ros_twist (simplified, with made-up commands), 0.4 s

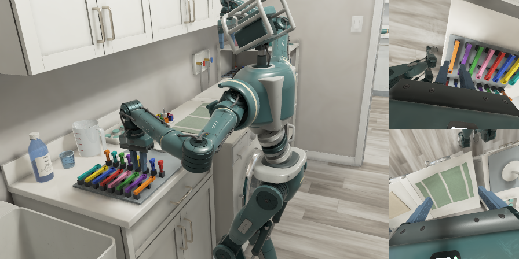R 346 -331 418, 0 0 -100, 0 100 0, 110. L 288 467 120, 1 -1 -100, 100 9 1, 26. Base. Camera -471 1254 680, 51 -77 -37, -85 -53 -6

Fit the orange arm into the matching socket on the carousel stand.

right_twist: {linear: {x: 0.000, y: 0.000, z: 0.000}, angular: {x: 0.00, y: 0.00, z: 0.00}}
right_gripper: {position: 0.110}
left_twist: {linear: {x: -0.002, y: 0.002, z: -0.010}, angular: {x: 0.00, y: 0.00, z: 0.00}}
left_gripper: {position: 0.026}
cmd_vel: {linear: {x: 0.000, y: 0.000}, angular: {z: 0.000}}
